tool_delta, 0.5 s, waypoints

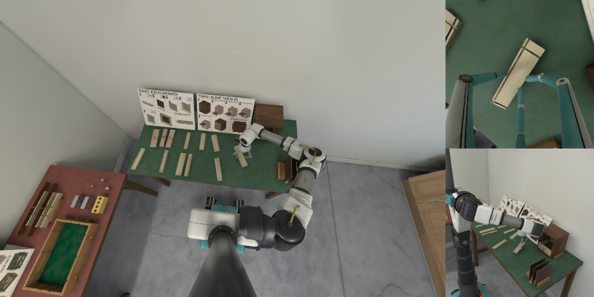R 143 1149 444, 0 100 0, 94 0 35, 39, tips 0 -39 199, 15 12 197, -15 12 197. Base. Camera 1180, 0 92 40, 100 0 0

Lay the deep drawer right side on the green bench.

R499510518500500499485t500525494i504485499m496483498 B500500500
